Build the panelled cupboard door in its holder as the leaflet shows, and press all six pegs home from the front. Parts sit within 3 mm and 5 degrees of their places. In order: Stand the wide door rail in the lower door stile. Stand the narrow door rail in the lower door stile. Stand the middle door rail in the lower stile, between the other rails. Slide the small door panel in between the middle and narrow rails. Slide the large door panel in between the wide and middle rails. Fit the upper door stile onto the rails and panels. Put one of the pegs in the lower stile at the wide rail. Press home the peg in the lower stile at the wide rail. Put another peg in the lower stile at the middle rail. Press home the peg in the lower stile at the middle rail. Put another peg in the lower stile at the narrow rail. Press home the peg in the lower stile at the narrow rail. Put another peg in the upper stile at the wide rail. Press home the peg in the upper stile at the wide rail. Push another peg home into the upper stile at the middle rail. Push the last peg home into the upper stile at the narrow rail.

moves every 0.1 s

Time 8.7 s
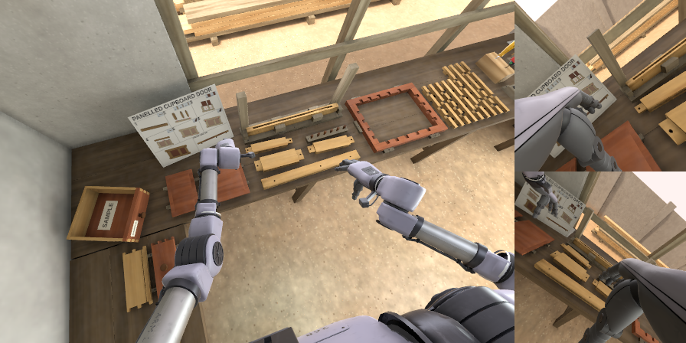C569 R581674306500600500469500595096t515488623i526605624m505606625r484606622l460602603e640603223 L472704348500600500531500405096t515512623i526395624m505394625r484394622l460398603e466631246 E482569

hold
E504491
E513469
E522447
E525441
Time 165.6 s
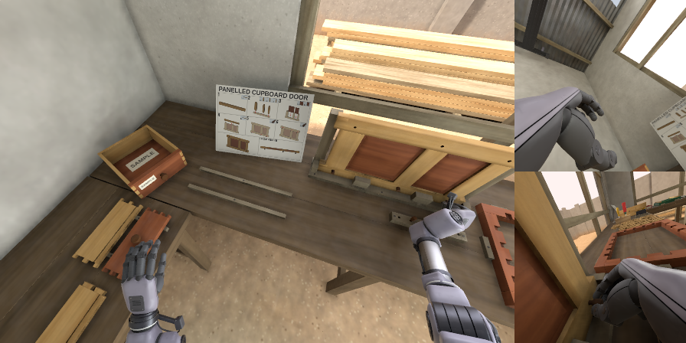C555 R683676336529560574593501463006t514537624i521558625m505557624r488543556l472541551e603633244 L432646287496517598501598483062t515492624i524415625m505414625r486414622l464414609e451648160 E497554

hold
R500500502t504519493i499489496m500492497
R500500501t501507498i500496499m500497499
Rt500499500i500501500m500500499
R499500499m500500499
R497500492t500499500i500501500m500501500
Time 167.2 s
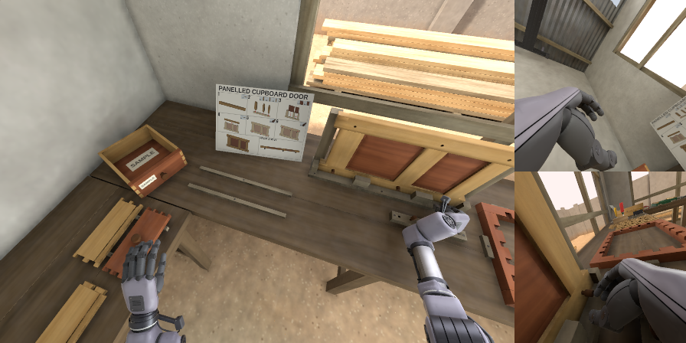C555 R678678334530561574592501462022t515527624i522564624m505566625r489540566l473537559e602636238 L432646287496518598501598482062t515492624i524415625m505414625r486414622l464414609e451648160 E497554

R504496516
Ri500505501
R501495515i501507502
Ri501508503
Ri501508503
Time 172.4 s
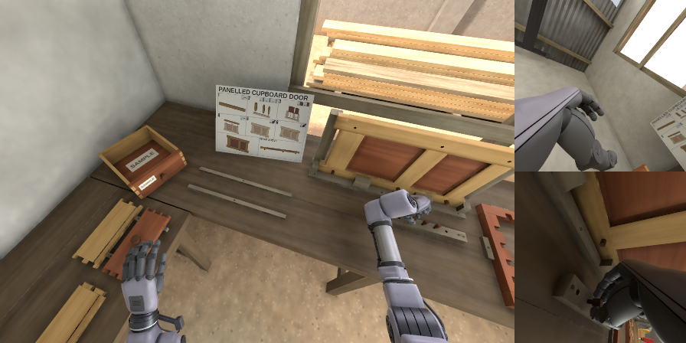C555 R644677323553577463557500582013t515533624i522562625m505561625r489540566l473538559e586643243 L432646287496517598501598483062t515492624i524415625m505414625r486414622l464414609e451648160 E497554

Rt500504500i500496500m500496500
Rt500504500i500496500m500496500
Rt500501500i500499500m500501500
Rt501506498i500498499m500499499
Rt501511496i500496498m500497498r500500497l500500498
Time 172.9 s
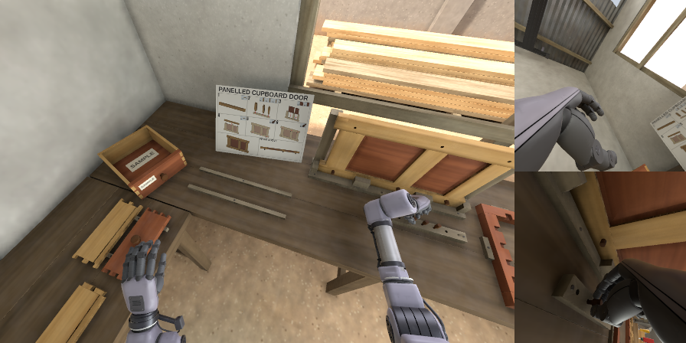C555 R644677323553577463557500582009t515535624i522560625m505560625r489540566l473538559e586643243 L432646287496517598501598483062t515492624i524415625m505414625r486414622l464414609e451648160 E497554

Rt502513496i500494498m500494498
Rt501511496r500500497l500500497
R500498500i499493498m500494498r500500497
R500494500l500500498
R501487500r500500497l500500498
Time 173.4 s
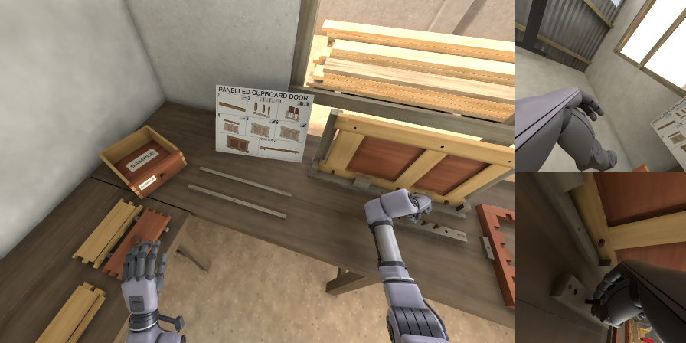C555 R644675323553577463557500582007t515536624i522559625m505559625r489540561l473538556e586643243 L432646287496517598501598483062t515492624i524415625m505414625r486414622l464414609e451648160 E497554

R501480500
R495475504504503499500r500501497l500501498
R486471511510508496500
R475471518517513493500r500501498l500501498
R466471524523516491500
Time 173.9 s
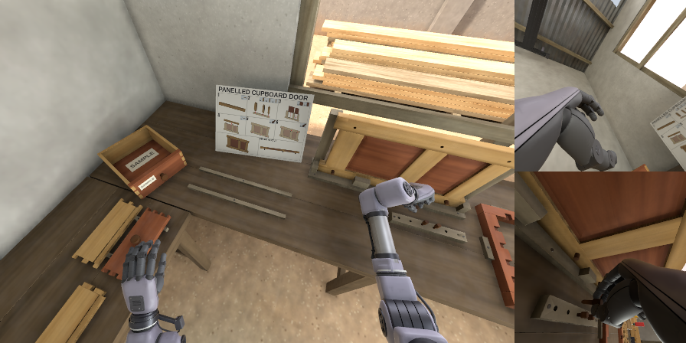C555 R637661329554579471567481572007t515536624i521559625m505559625r488541557l473539553e582642246 L432646287496517598501598483062t515492624i524415625m505414625r486414622l464414609e451648160 E497554

R461469526527516489500r500501499l500501498
R459469526528515489500
R459470524528512489500
R458469524528509488500r500501499l500501499
R457470522527506488500
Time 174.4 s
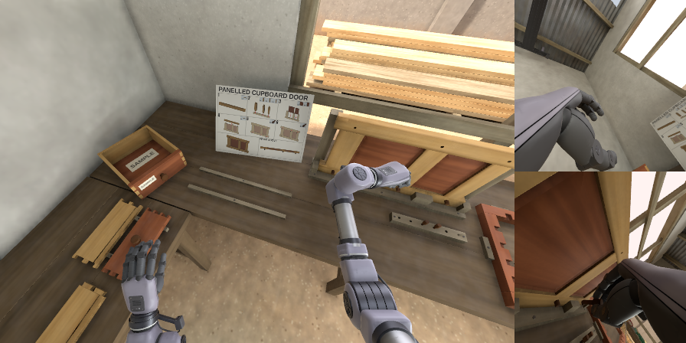C555 R616644344566575497571439534007t515536624i521559625m505559625r488542556l472540551e564640256 L432646287496517598501598483062t515492624i524415625m505414625r486414622l464414609e451648160 E497554

R456469522528504488500
R457470521527501489500
R457470521527499489500
R460473519525497489500
R462474519523494489500
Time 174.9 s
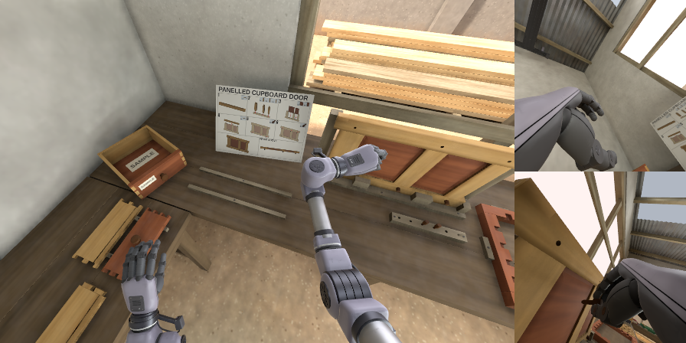C555 R593627356579553530556417498007t515536624i521559625m505558625r488543556l472540550e550635261 L432646287496517598501598483062t515492624i524415625m505414625r486414622l464414609e451648160 E497554

R466477518521492491500
R472481517518492493500
R477484516515492494500
R481486515512492494500
R485490512510493496500
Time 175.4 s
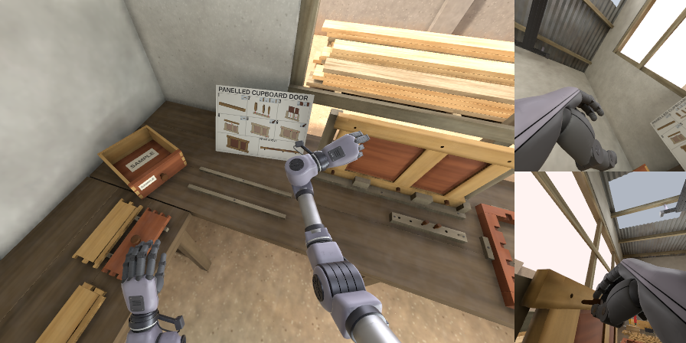C555 R580617365579531554546413481007t515536624i521559625m505558625r488543556l472540550e545631265 L432646287496517598501598483062t515492624i524415625m505414625r486414622l464414609e451648160 E497554

R490493508507494497500
R494495505504496498500
hold
R500500501
hold
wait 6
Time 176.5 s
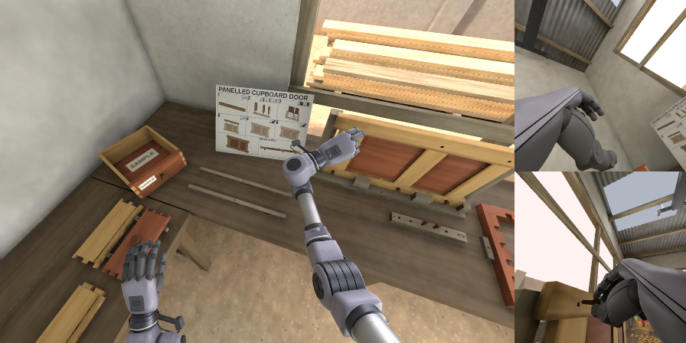C555 R578615368577526559546414479007t515536624i521559625m505558625r488543556l472540550e545631265 L432646287496517598501598483062t515492624i524415625m505414625r486414622l464414609e451648160 E497554

R500500501498500501500
R500501503497501501500
R500500503498501501500
R500500502498500501500
R500500502498500501500
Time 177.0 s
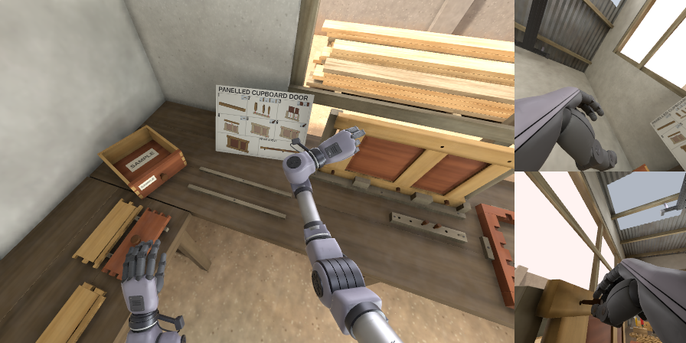C555 R578616369577530557547414482007t515536624i521559625m505558625r488543556l472540550e545630266 L432646287496517598501598483062t515492624i524415625m505414625r486414622l464414609e451648160 E497554

hold
R500500502m500494497
R500500502
R501500502
R501500502
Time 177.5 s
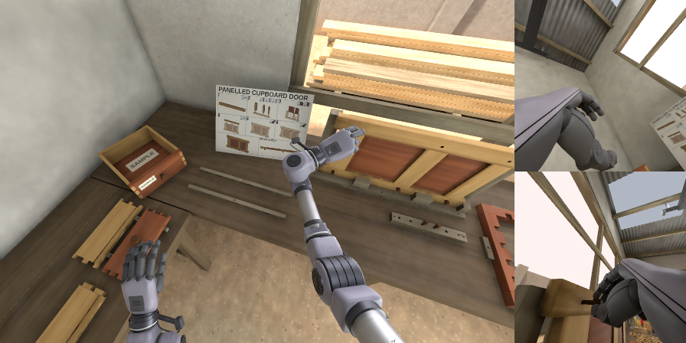C555 R578616370577530557547414482007t515536624i521559625m505558624r488543556l472540550e545628267 L432646287496517598501598483062t515492624i524415625m505414625r486414622l464414609e451648160 E497554

R501500502
R501500502
R501500502
R501500503
R502500504
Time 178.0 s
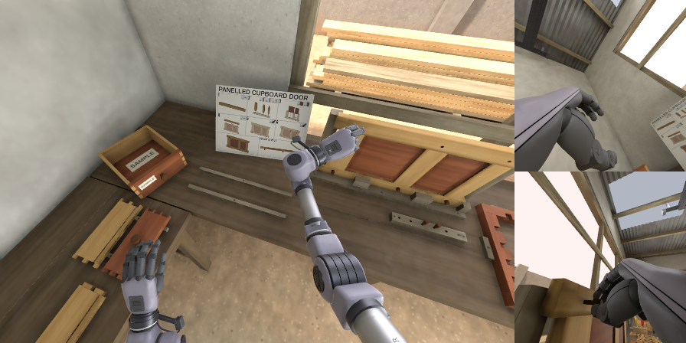C555 R579616371577530557547414482007t515536624i521559625m505558624r488543556l472540550e545627268 L432646287496517598501598483062t515492624i524415625m505414625r486414622l464414609e451648160 E497554

hold
R500500502
hold
R500500500
hold
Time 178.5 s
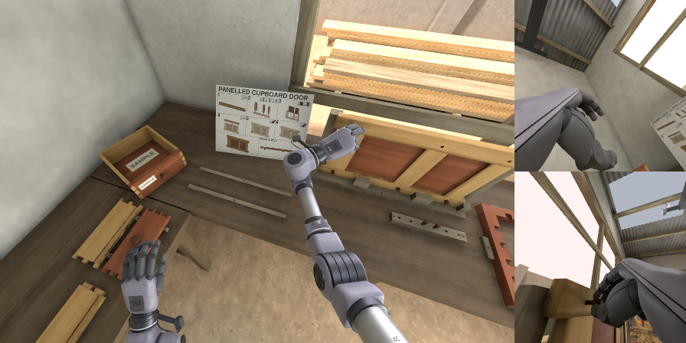C555 R579616371577530557547414482007t515536624i521559625m505558624r488543556l472540550e545626269 L432646287496517598501598483062t515492624i524415625m505414625r486414622l464414609e451648160 E497554

hold
R501500501t503518494i499491496m500492496r500500501l500500501
R502501503502500499500t503523491i499488495m500489495
R502500504503501499500
R502500506
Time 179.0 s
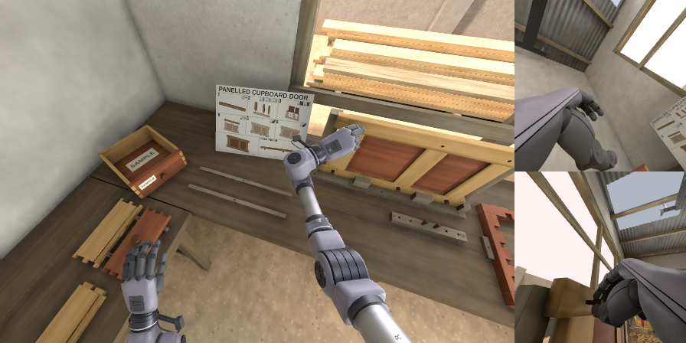C555 R579616372577528557546414480006t514536624i521558624m505558624r488543556l472540551e546625271 L432646287496517598501598483062t515492624i524415625m505414625r486414622l464414609e451648160 E497554

R503499507t504523491r500500499
R503499507
R503499505
hold
hold
hold
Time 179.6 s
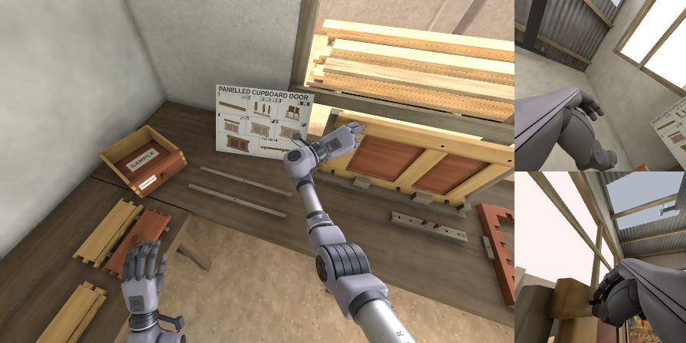C555 R580616374578528557546414479006t514537624i521558624m505558624r488543556l472540551e546622273 L432646287496517598501598483062t515492624i524415625m505414625r486414622l464414609e451648160 E497554

R502499502t503512496i500494498m500494497
R501500501t501500500i500499500m500499500
R501500500t500499500i500501500m500501500
R500500499
R498500492t500500499i500501500m500501500
R495500484i500501500m500501500
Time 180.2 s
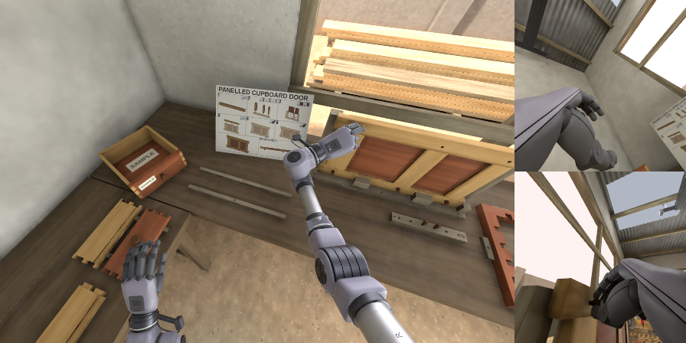C555 R579616372577528557546414480010t514534624i522559625m505559625r488543556l472540551e546625271 L432646288496517598501598483062t515492624i524415625m505414625r486414622l464414609e451648160 E497554

R494505484t500496500i500505500m500505500r500500501
R494509489t501493500i501507500m500506500r500498505l500498504
R497510496t501494501r500497506l500499504
R499509501i500502501m500503501r500498507l500499505
R501506506i500500501r500499505l500499504
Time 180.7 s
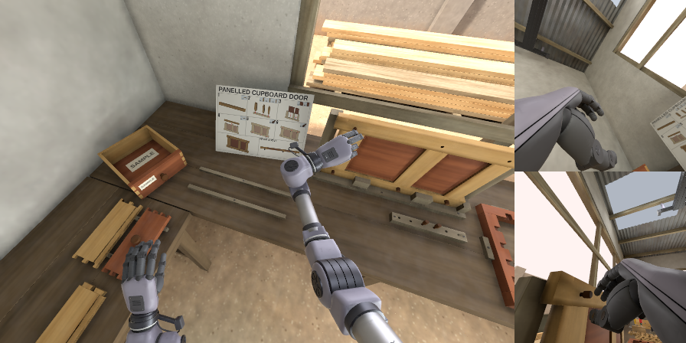C555 R577620368577528557546414480023t514528624i522566625m505565625r489540562l473539556e544629266 L432646287496517598501598483062t515492624i524415625m505414625r486414622l464414609e451648160 E497554

R502501508r500500504l500499504
R502499509
R503498512i500501500
R504498515i500502500
R504498515i500502500
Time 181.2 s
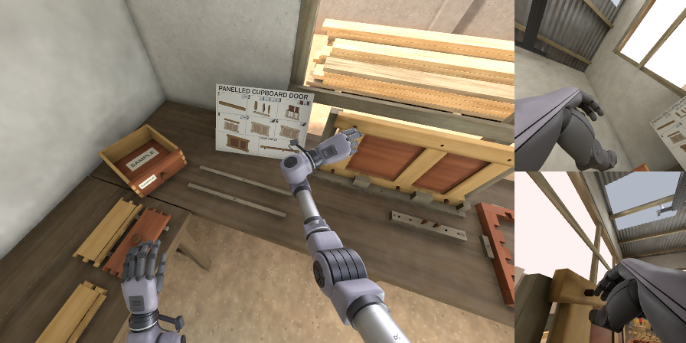C555 R578620371578527556546414479023t515527625i522565625m505566626r489540566l473538559e545624271 L432646287496518598501598482062t515492624i524415625m505414625r486414622l464414609e451648160 E497554

R502498511
R502498510i500502501
hold
hold
R498498500i500502502
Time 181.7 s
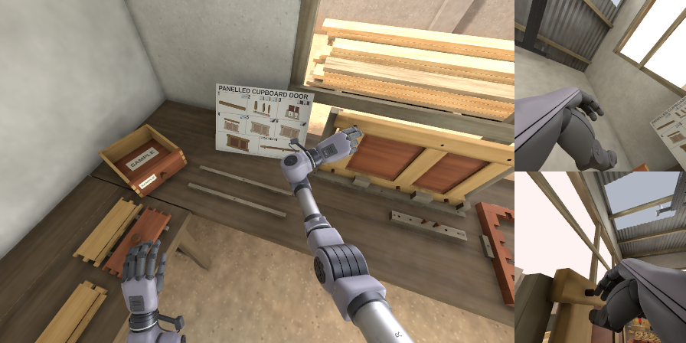C555 R578620372578527556546414478023t515527625i522566624m505566626r489540566l473538559e545623273 L432646287496518598501598482062t515492624i524415625m505414625r486414622l464414609e451648160 E497554

R497499490497499501500
R509506481492503503500
R524516476487506505500i500499499
R537521478482508507500
R544523481478509508500
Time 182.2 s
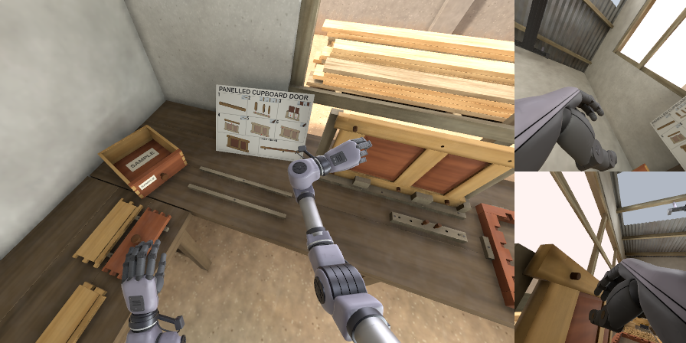C555 R586626362579542544551415490024t515527625i522567625m505566626r489540566l473538559e547633263 L432646287496517598501598483062t515492624i524415625m505414625r486414622l464414609e451648160 E497554

R546525482477509509500
R546527480476507510500
R545526479476505510500
R546527479475503510500
R545526478475500510500
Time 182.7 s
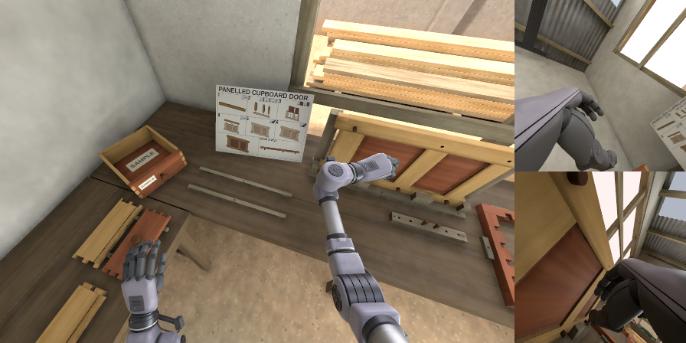C555 R611641350572568511566427519024t515527625i522567625m505566626r489540566l473538559e558638259 L432646287496517598501598483062t515492624i524415625m505414625r486414622l464414609e451648160 E497554

R545527477475498510500
R544527475475496510500
R544527475475493510500
R543526475475491510500
R542526474474489510500
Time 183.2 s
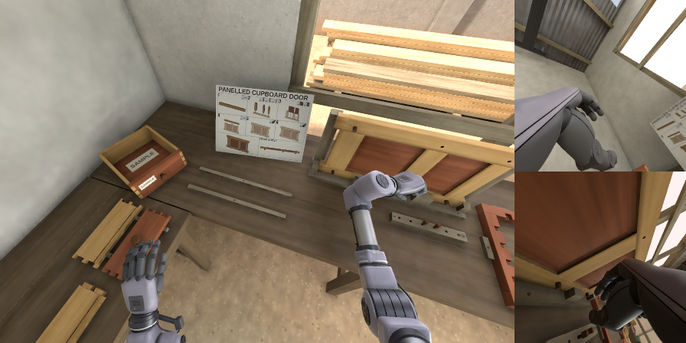C555 R634656336559579483573458554024t515527625i522567625m505566626r489540566l473538559e575641251 L432646287496517598501598483062t515492624i524415625m505414625r486414622l464414609e451648160 E497554

R540525473475487510500
R537523473477486509500
R531521476481487508500
R525521480484488507500
R516522488489492504500
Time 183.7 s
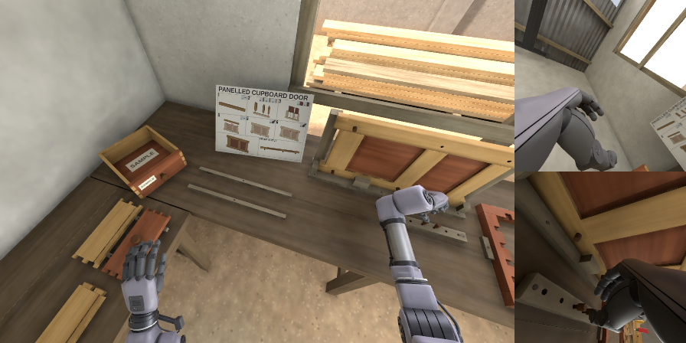C555 R652669322552578465560496580024t515527625i522567625m505566626r489540566l473538559e592640241 L432646287496517598501598483062t515492624i524415625m505414625r486414622l464414609e451648160 E497554

R507523494495496502500
R501520498
R499514500
R500507501
hold
